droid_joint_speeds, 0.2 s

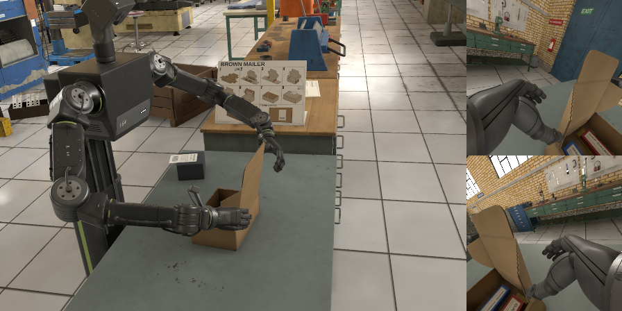R joints 38 50 -56 85 124 -35 -6, 532 -143 171, -22 82 -53, 97 26 0, 63, tips 12 0 104, 17 76 106, 3 76 105, -11 77 102, -23 78 91. L joints 30 55 -49 90 122 -32 -3, 520 180 170, -14 -83 -53, -99 16 0, 64, tips 13 0 104, 18 -77 105, 3 -76 105, -10 -77 102, -22 -75 91. Torso joints 829. Base. Camera 1020 -1177 900, -38 82 -43, 92 39 -6

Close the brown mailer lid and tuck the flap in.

[-0.03, 0.04, -0.09, 0.22, -0.13, 0.19, 0.18, 0.24, 0.000, 0.000, 0.000, 0.000, 0.000, 0.000, 0.000, 0.000, 0.000, 0.000, 0.000, 0.000, 0.000, 0.000, 0.000, -0.03, 0.05, -0.12, 0.24, -0.17, 0.22, 0.20, 0.23, 0.000, 0.000, 0.000, 0.000, 0.000, 0.000, 0.000, 0.000, 0.000, 0.000, 0.000, 0.000, 0.000, 0.000, 0.000, 0.000, 0.000, 0.000, 0.00]
